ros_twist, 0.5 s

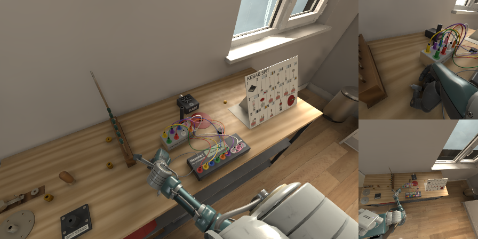R 504 -121 12, 42 28 -86, 56 -83 1, 15, tips 18 26 106, 17 68 107, 7 43 74, -10 40 66, -22 39 59. Base. Camera 119 -42 741, 57 -33 -76, -51 -86 0

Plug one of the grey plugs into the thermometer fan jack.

twist: {linear: {x: -0.001, y: -0.001, z: -0.002}, angular: {x: 0.01, y: 0.00, z: 0.00}}
gripper: {position: 0.015}
thumb: {thumb_x: 0.000, thumb_y: 0.000, thumb_z: 0.000}
index: {index_x: 0.000, index_y: 0.000, index_z: 0.000}
middle: {middle_x: 0.000, middle_y: 0.000, middle_z: 0.000}
ring: {ring_x: 0.000, ring_y: 0.000, ring_z: 0.000}
little: {little_x: 0.000, little_y: 0.000, little_z: 0.000}
cmd_vel: {linear: {x: 0.000, y: 0.000}, angular: {z: 0.000}}
